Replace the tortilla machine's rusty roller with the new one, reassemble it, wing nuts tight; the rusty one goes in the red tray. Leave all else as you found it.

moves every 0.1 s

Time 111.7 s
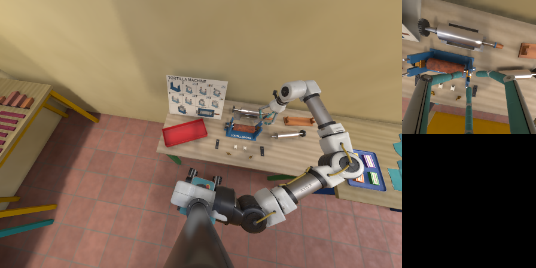C569 R607701355500600501591500459041t500473700i524513699m476514699e632631268

R503520483499472501500
R500515492
R499519496
R498530498500498500500
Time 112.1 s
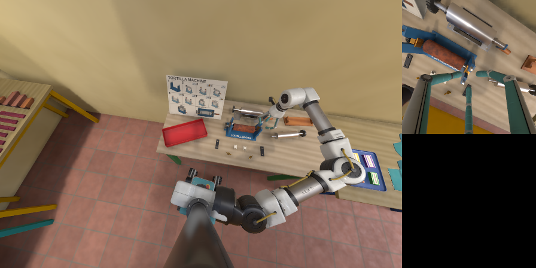C569 R608707350499600500598501482042t500473700i524513700m476514700e634635265

R499540499
R499542500
R499536500
R498529499
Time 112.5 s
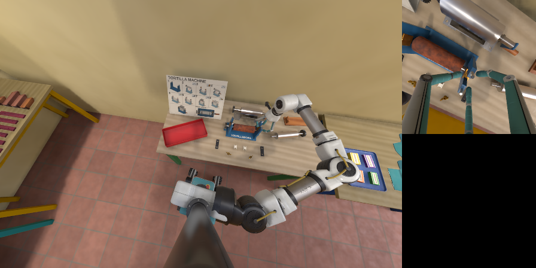C569 R608720350499600500598501483042t500473700i524513700m476514699e635640265

R498520499
R499512499t500503500i497499500m503499500e500502501
R499506499t500505500i495498500m505498500e500500500
Rt500505500
